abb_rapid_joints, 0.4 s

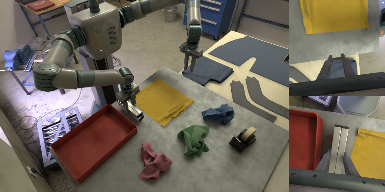R joints 105 39 -115 113 -85 72 -111, 556 -198 37, 0 0 -100, -2 100 0, 41. L joints 116 37 -122 97 -71 73 -39, 635 246 118, 0 0 -100, -100 -1 0, 32. Torso joints 658. Base. Camera 1134 -585 887, -51 45 -73, 70 71 -5
T_ROB_R: MoveAbsJ [105.0,39.2,-114.8,112.8,-85.1,71.9,-110.5], vmax, fine, tool0;
T_ROB_R: g_MoveTo 40.9;
T_ROB_L: MoveAbsJ [116.3,37.3,-122.2,96.6,-70.7,73.0,-38.8], vmax, fine, tool0;
T_ROB_L: g_MoveTo 32.2;
Set_torso [658.3];
Set_base [0.0,0.0,0.0];

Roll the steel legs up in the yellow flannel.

T_ROB_R: MoveAbsJ [105.7,39.3,-114.2,112.9,-84.2,72.7,-110.7], vmax, fine, tool0;
T_ROB_R: g_MoveTo 0.7;
Set_base [0.2,0.0,0.0];
